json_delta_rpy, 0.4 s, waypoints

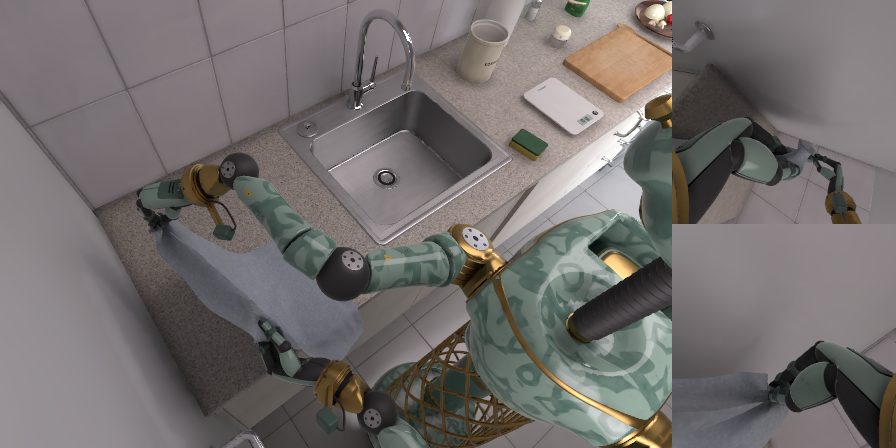R 452 -540 1251, 31 -23 -92, 75 -54 39, 0, tips 12 31 105, 18 39 105, 4 37 105. L 402 -280 1255, 2 -90 44, -52 37 77, 0, tips 13 -33 105, 18 -42 105, 4 -36 104. Camera 453 -81 1867, -35 -39 -85, -80 60 5

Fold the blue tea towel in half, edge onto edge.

{"right": {"position": {"x": 0.6, "y": -1.5, "z": 52.2}, "rotation": {"roll": -8.6, "pitch": -11.5, "yaw": 2.3}, "thumb": {"thumb_x": 6.1, "thumb_y": 36.7, "thumb_z": -22.5}, "index": {"index_x": -4.0, "index_y": -23.8, "index_z": -15.0}, "middle": {"middle_x": 1.1, "middle_y": -12.0, "middle_z": -8.0}}, "left": {"position": {"x": 4.6, "y": -1.1, "z": 51.2}, "rotation": {"roll": 3.3, "pitch": -14.6, "yaw": 1.6}, "thumb": {"thumb_x": 4.9, "thumb_y": -37.1, "thumb_z": -23.5}, "index": {"index_x": -4.1, "index_y": 25.7, "index_z": -16.0}, "middle": {"middle_x": 1.2, "middle_y": 9.8, "middle_z": -7.0}}}
